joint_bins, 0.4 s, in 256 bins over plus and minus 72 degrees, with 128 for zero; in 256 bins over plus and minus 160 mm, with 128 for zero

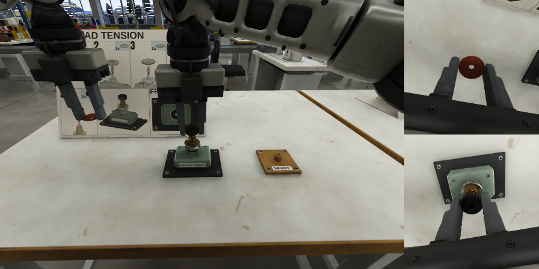R joints 111 -5 -85 67 -71 100 -122, 414 93 99, 0 0 -100, 30 -95 0, 26. L joints 145 57 -124 101 119 -99 49, 396 308 122, 0 0 -100, 21 -98 0, 34. Torso joints 236. Base. Head 11 33. Camera 127 17 279, 82 16 -55, 19 -98 0

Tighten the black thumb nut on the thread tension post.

134 128 119 128 137 122 211 0 128 128 128 128 128 128 128 67 128 128 128 128 128 128
